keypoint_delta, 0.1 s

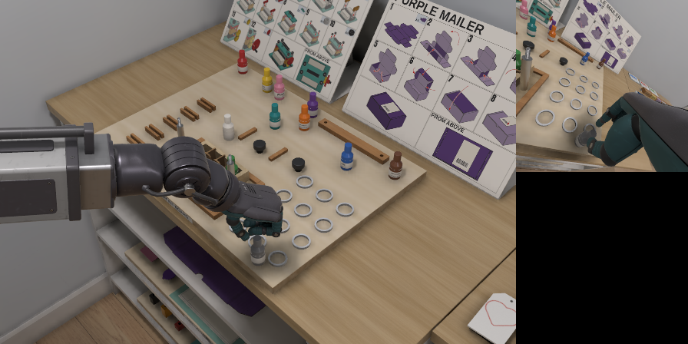R -24 768 702, 0 100 -1, 93 0 37, 4, tips 21 29 122, 21 67 123, 5 29 74, -9 31 82, -18 33 72. Base. Camera 868, -2 67 75, 100 3 0

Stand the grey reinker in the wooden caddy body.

R501504500504501502495501498t500500500i500500500m500500501r500500500l500500500 B500500500
